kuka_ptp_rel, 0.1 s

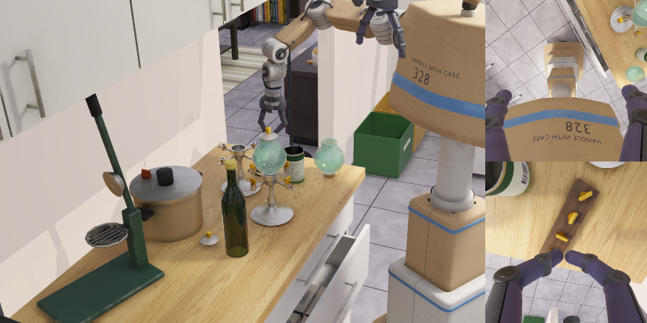R joints 58 92 -93 85 -51 1 129, 212 -648 132, 6 -5 -100, 70 -71 8, 1, tips 0 -11 143, 0 6 143. L joints 165 -18 -130 68 -5 89 -43, 281 -43 606, 0 0 -100, 0 -100 0, 126, tips 0 75 146, 0 -74 147. Torso joints 757. Base. Camera 1338 1062 1082, -45 -77 -46, -85 53 -6

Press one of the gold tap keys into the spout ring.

R: PTP_REL {A1 -2.60, A2 -0.45, A3 -2.66, A4 -1.43, A5 5.35, A6 1.03, A7 -1.59}
R: GRIP(18.6)
L: PTP_REL {A1 -0.06, A2 -0.03, A3 -0.06, A4 -0.07, A5 0.02, A6 0.02, A7 -0.03}
